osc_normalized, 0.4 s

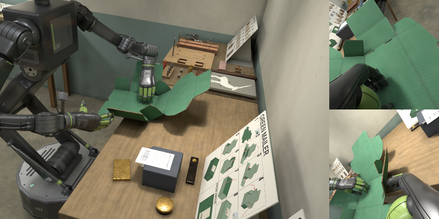R 374 -242 915, -10 98 -16, 96 6 -27, 96, tips 16 -12 123, 20 105 124, 4 107 125, -12 107 122, -28 104 102. L 473 50 840, -2 9 -100, -24 97 9, 36, tips 15 -22 124, 21 -74 125, 4 -72 125, -12 -73 121, -27 -75 109. Base. Camera 777 -1059 1507, -14 83 -54, 97 23 10

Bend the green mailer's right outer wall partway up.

[0.053, 0.370, 0.236, -0.247, -0.014, 0.077, -1.00, 0.000, 0.000, 0.000, 0.003, -0.009, -0.002, 0.000, 0.000, 0.000, 0.000, 0.000, 0.000, 0.000, 0.000, 0.000, 0.000, 0.000, 0.000, 0.000, 0.000, 0.000, 0.10, 0.000, 0.000, 0.000, -0.006, 0.006, 0.007, 0.000, 0.000, 0.000, 0.000, 0.000, 0.000, 0.000, 0.000, 0.000, 0.000, 0.000, 0.000]
